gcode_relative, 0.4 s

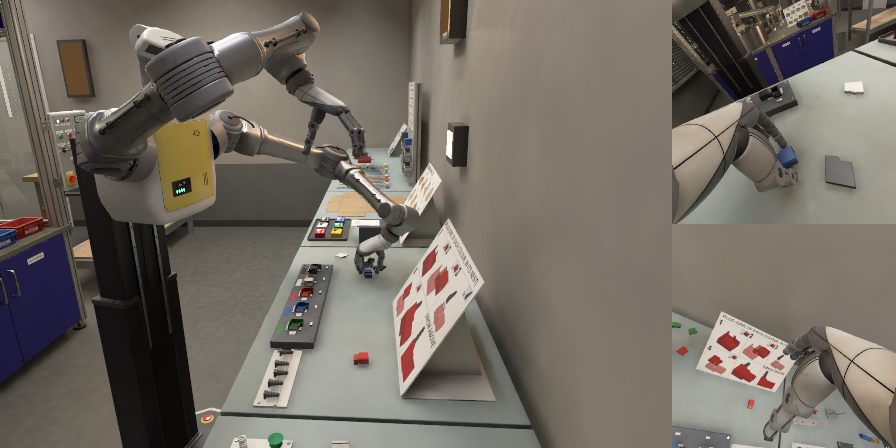R 541 -22 1334, 0 0 -100, 100 0 0, 104, tips 9 -10 133, 25 112 135, 7 113 135, -11 113 131. L 518 376 873, -7 19 -98, 93 36 0, 22, tips 14 -24 134, 17 -78 135, 7 -47 80, -11 -43 71. Base. Camera 878 -979 1475, -31 90 -30, 95 32 -3

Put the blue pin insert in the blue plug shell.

T1 G91 G1 X0.3 Y-0.2 Z-0.1
T2 G91 G1 X-0.3 Y-0.1 Z-3.9 A-0.1 B0.3 C-0.1 S22.2
